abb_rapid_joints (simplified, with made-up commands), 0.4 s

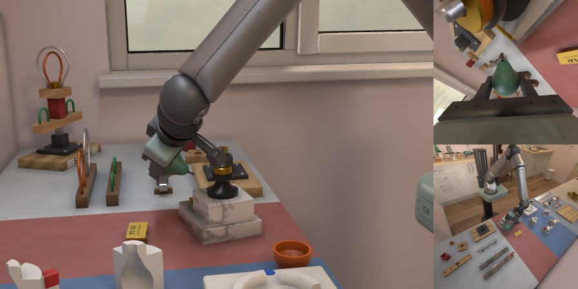R joints -15 41 -20 102 -55 46 79, 592 -170 889, 11 -75 -65, 63 56 -53, 57. Torso joints 471. Base. Camera 633 744 1170, -15 -95 -27, -99 15 -1
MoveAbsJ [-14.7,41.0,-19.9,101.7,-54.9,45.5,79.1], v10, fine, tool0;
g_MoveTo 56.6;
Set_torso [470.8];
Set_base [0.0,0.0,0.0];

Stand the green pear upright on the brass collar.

MoveAbsJ [-19.1,33.1,-18.5,112.3,-69.5,48.3,49.2], v150, fine, tool0;
g_MoveTo 46.7;
Set_base [0.0,-0.1,0.0];
